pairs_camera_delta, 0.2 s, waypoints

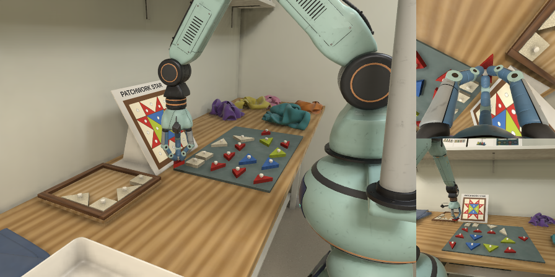R -91 52 880, 0 94 33, -91 -14 39, 7, tips 0 -12 147, 10 5 146, -10 6 146. Base. Camera 419, 1 -95 -33

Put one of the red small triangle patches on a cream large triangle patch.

position x=-44 y=+14 z=-43 rotation rx=-0.2 ry=-3.3 rz=-1.2 grip=-7 thumb thumb_x=+0 thumb_y=+6 thumb_z=-2 index index_x=-6 index_y=-4 index_z=-3 middle middle_x=+6 middle_y=-4 middle_z=-3
